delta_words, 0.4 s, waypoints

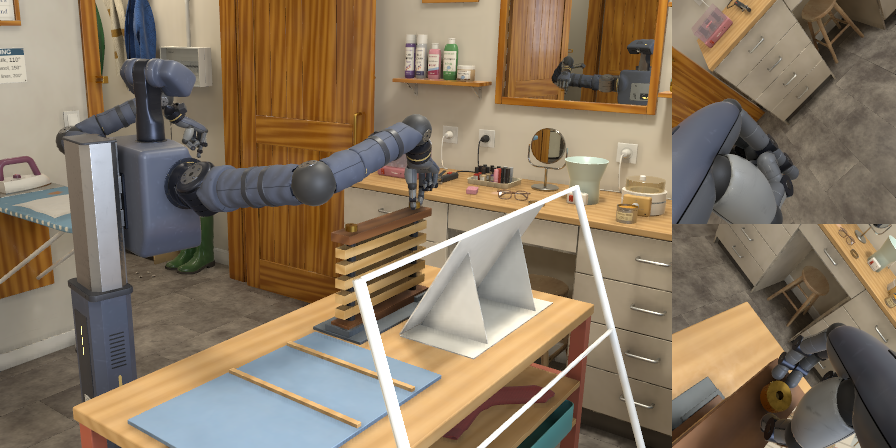R 200 425 1783, 0 100 -1, 28 1 96, 33, tips 15 23 124, 24 71 125, 6 71 125, -10 40 66, -21 39 60. L -460 413 2411, 3 100 2, -78 3 -62, 0, tips 21 -44 80, 17 -47 124, 6 -44 74, -10 -40 66, -22 -39 60. Base. Camera 687, 0 26 97, 100 0 0

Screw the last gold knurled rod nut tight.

R down 1 away 1 ccw 39 close 11t500507500i500496500m501493500r500500500l501500500 L right 0 tipaway 0t500500500i500499500m500501501r500500501l500500500 B500500501
